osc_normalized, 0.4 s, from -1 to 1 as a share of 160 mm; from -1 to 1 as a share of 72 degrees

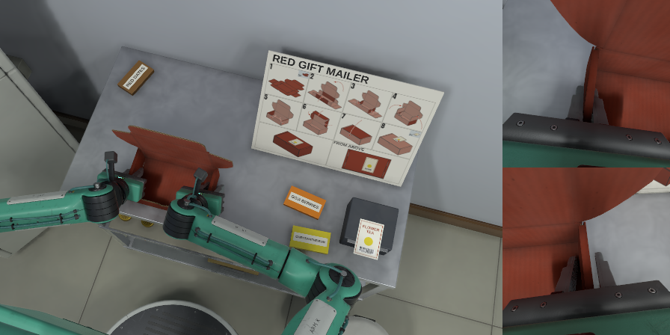R 553 -4 29, 66 -9 -75, 6 -98 18, 28. L 532 208 29, 66 3 -75, 5 -100 0, 9. Base. Camera 205 -214 1263, 33 10 -94, 31 -95 1

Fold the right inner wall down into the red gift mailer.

[-0.005, -0.001, -0.096, 0.000, 0.000, 0.000, 0.49, -0.004, -0.002, 0.003, 0.000, 0.000, 0.000, 0.99, 0.000, 0.000, 0.000]
